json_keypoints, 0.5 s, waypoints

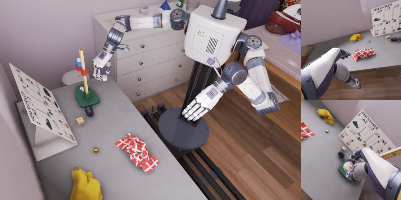R 593 -367 187, 2 3 -100, 99 -14 1, 28, tips 15 25 124, 24 69 125, 6 67 125, -10 42 56, -22 42 51. L 595 141 288, -6 -34 -94, -99 16 0, 96, tips 15 12 123, 21 -106 124, 4 -106 125, -13 -107 122, -28 -104 102. Base. Camera 1312 289 991, -64 -32 -70, -53 84 10
{"right": {"points": [590.7, -370.7, 306.9, 569.0, -363.7, 186.6, 616.5, -370.3, 187.2], "thumb": [14.7, 25.1, 124.0], "index": [24.2, 68.7, 125.1], "middle": [5.9, 67.3, 124.8], "ring": [-9.9, 42.3, 56.0], "little": [-21.7, 41.6, 51.3]}, "left": {"points": [602.0, 181.7, 400.4, 538.1, 150.7, 287.6, 652.6, 132.2, 287.4], "thumb": [15.1, 12.0, 123.1], "index": [21.1, -105.7, 124.2], "middle": [4.0, -106.2, 125.3], "ring": [-12.5, -106.9, 121.5], "little": [-28.1, -104.4, 102.2]}, "base": [0.0, 0.0, 0.000]}

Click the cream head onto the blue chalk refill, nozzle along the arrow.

{"right": {"points": [547.2, -460.7, 385.3, 534.5, -449.8, 265.4, 565.2, -462.0, 265.5], "thumb": [17.1, 48.8, 117.0], "index": [22.2, 57.7, 122.1], "middle": [5.7, 56.3, 120.9], "ring": [-10.4, 41.8, 56.5], "little": [-21.0, 40.8, 52.0]}, "left": {"points": [601.9, 181.7, 400.3, 538.0, 150.9, 287.5, 652.5, 132.4, 287.3]}}
